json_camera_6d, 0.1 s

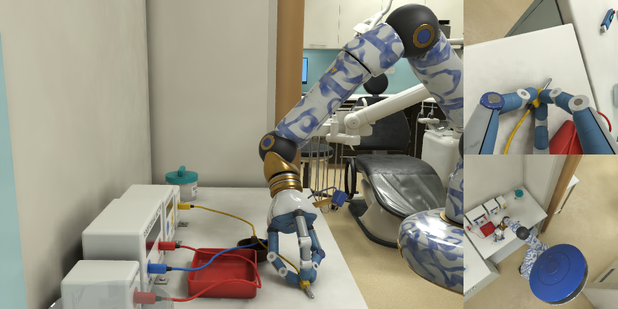R 118 198 761, 11 83 -55, -80 -25 -55, 7, tips 0 -14 145, 6 3 144, -12 8 146. Base. Camera 1269, 0 -98 -20
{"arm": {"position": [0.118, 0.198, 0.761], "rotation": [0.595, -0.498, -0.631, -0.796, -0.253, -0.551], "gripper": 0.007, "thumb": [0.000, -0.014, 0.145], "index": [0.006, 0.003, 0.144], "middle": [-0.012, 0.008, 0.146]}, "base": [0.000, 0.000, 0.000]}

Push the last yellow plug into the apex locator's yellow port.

{"arm": {"position": [0.121, 0.185, 0.759], "rotation": [0.595, -0.496, -0.632, -0.796, -0.254, -0.550], "gripper": 0.000, "thumb": [0.000, -0.009, 0.142], "index": [0.003, 0.002, 0.143], "middle": [-0.005, 0.002, 0.142]}, "base": [0.000, 0.000, 0.000]}
